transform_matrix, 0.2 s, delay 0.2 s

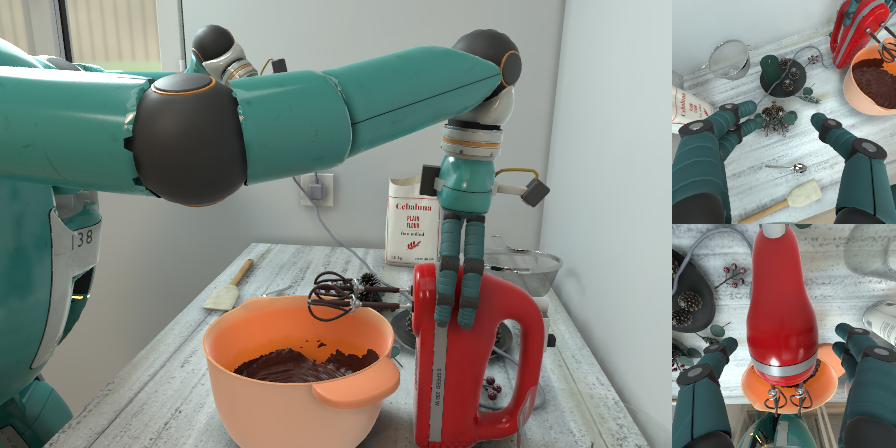R 593 -245 971, -8 2 -100, -27 -96 1, 109, tips 0 -62 147, 12 64 148, -12 64 148. L 460 132 1079, 60 -36 -71, -62 -77 -13, 60, tips 0 39 146, 12 -38 146, -12 -38 147. Base. Camera 388 -770 1195, 14 95 -27, 99 -15 0
right matrix: 0.961 -0.267 -0.077 0.593 -0.267 -0.964 0.016 -0.245 -0.079 0.005 -0.997 0.971; gripper: 0.109; thumb: 0.000 -0.062 0.147; index: 0.012 0.064 0.148; middle: -0.012 0.064 0.148
left matrix: 0.505 -0.619 0.601 0.460 -0.517 -0.775 -0.364 0.132 0.691 -0.127 -0.712 1.079; gripper: 0.060; thumb: 0.000 0.039 0.146; index: 0.012 -0.038 0.146; middle: -0.012 -0.038 0.147
base: 0.000 0.000 0.000

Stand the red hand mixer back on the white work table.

right matrix: 0.962 -0.268 -0.043 0.579 -0.268 -0.963 0.011 -0.250 -0.044 0.001 -0.999 1.050; gripper: 0.111; thumb: 0.000 -0.067 0.146; index: 0.012 0.066 0.147; middle: -0.012 0.065 0.147
left matrix: 0.505 -0.619 0.601 0.460 -0.517 -0.775 -0.364 0.132 0.691 -0.126 -0.712 1.079; middle: -0.012 -0.038 0.146
